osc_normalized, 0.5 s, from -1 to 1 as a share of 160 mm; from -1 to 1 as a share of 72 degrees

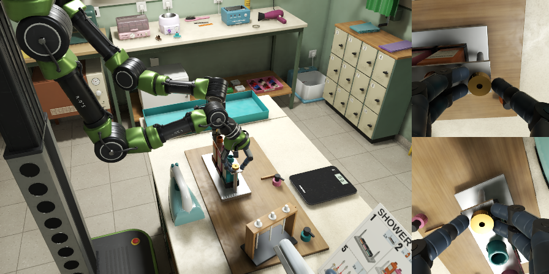R 584 -266 168, 0 0 -100, -95 30 0, 25, tips 0 -22 146, 12 21 147, -12 21 147. L 582 -24 168, 0 -1 -100, 17 99 -1, 26, tips 0 22 145, 12 -21 147, -12 -21 147. Base. Camera 237 -1160 1006, 21 78 -59, 96 -28 -3

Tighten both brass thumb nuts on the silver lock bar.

[-0.004, -0.006, -0.006, 0.002, 0.007, -0.241, 0.96, 0.000, 0.044, -0.022, 0.000, -0.034, -0.015, 0.000, -0.031, -0.015, 0.000, -0.008, -0.007, 0.001, 0.000, -0.241, 0.75, 0.000, 0.008, -0.004, 0.000, 0.005, -0.005, 0.000, 0.011, -0.004, 0.000, 0.000, 0.000]
